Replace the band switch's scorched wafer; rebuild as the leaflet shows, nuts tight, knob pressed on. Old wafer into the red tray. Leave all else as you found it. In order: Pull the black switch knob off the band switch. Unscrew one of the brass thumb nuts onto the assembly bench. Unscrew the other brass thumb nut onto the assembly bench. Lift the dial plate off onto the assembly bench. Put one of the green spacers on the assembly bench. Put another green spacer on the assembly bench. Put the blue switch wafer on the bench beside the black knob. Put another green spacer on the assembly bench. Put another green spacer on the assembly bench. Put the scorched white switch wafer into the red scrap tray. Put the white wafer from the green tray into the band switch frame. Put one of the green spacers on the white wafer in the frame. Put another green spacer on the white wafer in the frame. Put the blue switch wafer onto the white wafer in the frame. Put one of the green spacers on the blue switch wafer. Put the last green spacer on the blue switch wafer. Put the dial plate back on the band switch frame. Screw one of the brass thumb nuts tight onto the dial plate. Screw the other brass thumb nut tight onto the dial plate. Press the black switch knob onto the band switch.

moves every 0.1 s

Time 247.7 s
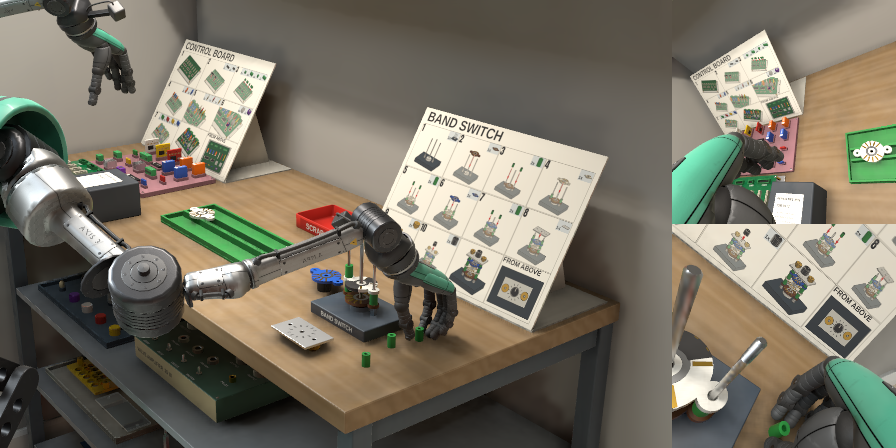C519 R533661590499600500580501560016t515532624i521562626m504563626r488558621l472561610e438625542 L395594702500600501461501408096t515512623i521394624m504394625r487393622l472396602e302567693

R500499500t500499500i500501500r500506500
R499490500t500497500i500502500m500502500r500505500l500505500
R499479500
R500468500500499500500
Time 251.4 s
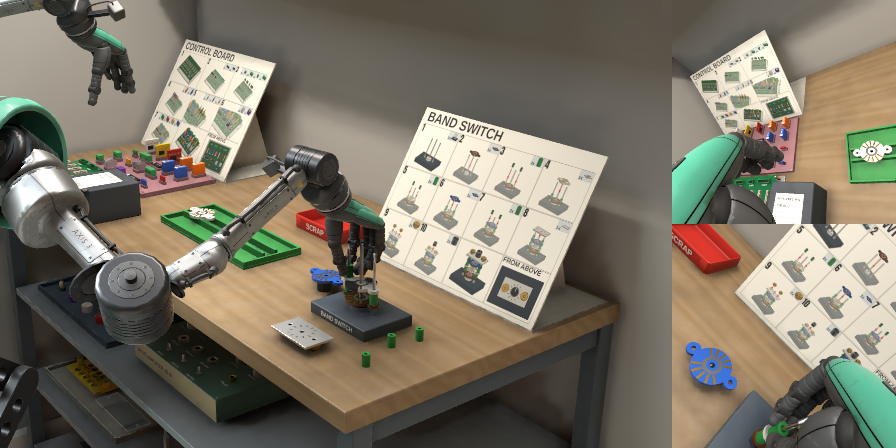C519 R507644613500600500567500574004t515536624i522555626m504555626r487549622l472551609e435627539 L394594702500600501461501408096t515512623i521394624m504394625r487393622l472396602e302567693

R500483500
R500477500
R500476500
R500475500
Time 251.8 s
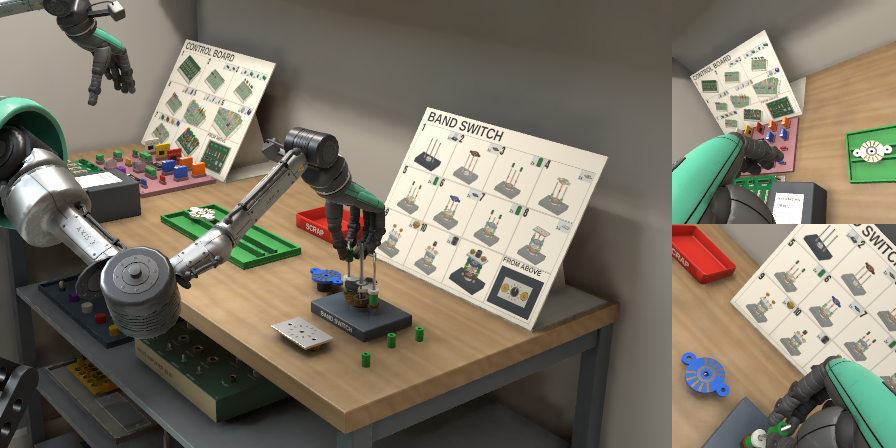C519 R507638613500600500567500574004t515536624i522555626m504555626r487549622l472551609e437624541 L394594702500600501461501408096t515512623i521394624m504394625r487393622l472396602e302567693

R500475500
R501475500
R502476497500501500500e507489502
R506481488500502500500
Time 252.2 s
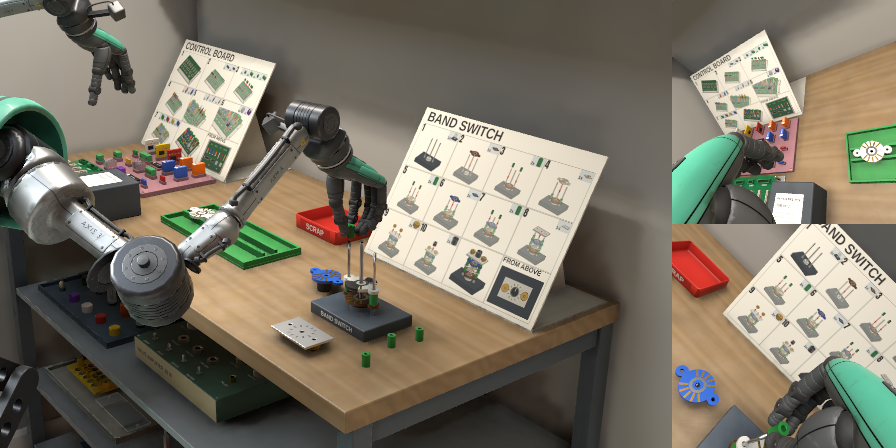C519 R507627613500600500567500574004t515536624i522555626m504555626r487549622l472551609e441621542 L395594702500600501461501408096t515512623i521394624m504394625r487393622l472396602e302567693

R511488477499503500500
R519494464500504500500
R524498455500504500500
R527500450500505500500
